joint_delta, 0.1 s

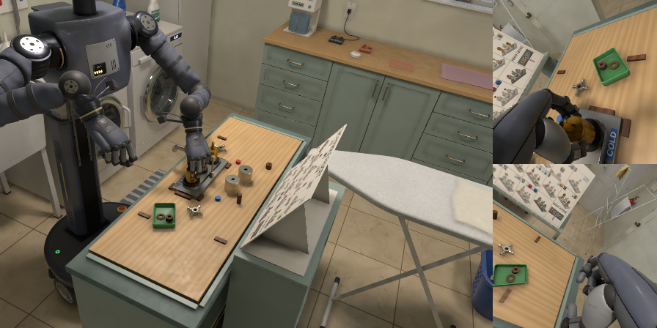R joints 63 68 -47 121 -115 82 -139, 507 -293 1124, 0 0 -100, 100 9 0, 21, tips 16 22 107, 17 71 108, 6 44 74, -10 40 66, -22 38 59. L joints 42 21 -54 104 32 -77 24, 522 8 934, 0 1 -100, -82 58 1, 33, tips 15 -22 124, 23 -71 125, 6 -70 125, -10 -40 61, -21 -39 55. Torso joints 762. Base. Camera 1193 -858 1774, -39 72 -58, 83 55 12

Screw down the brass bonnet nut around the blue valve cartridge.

R500500500500500500500499i500500500m500500500r500500500l501500499 L543532491440715578222485t502479495i499512497m500509497r500500498l500500499 B500500500
